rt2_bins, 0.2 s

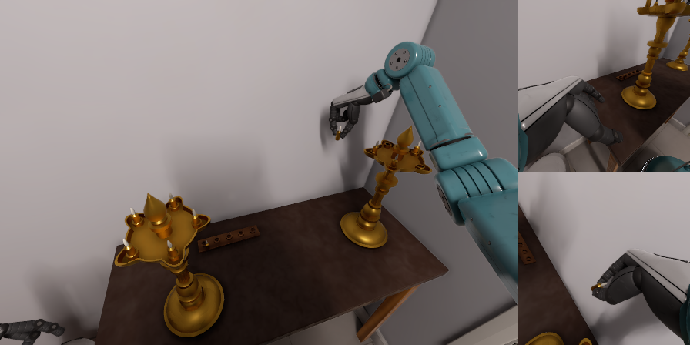R 608 -418 360, 0 0 -100, 93 37 0, 2, tips 16 35 124, 17 57 125, 6 46 63. L 362 315 149, -18 -65 -74, -96 26 0, 48, tips 15 -4 125, 15 -90 126, 6 -44 74. Base. Head -18 38. Camera 145 -26 652, 75 -24 -62, -31 -95 0

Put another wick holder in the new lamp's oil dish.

0 122 93 138 128 128 127 255 128 128 128 128 128 128 128 128 128 128 128 128 128 128 128 128 128 128 128 128 128 128 128 128 128 128 128 128 128 128
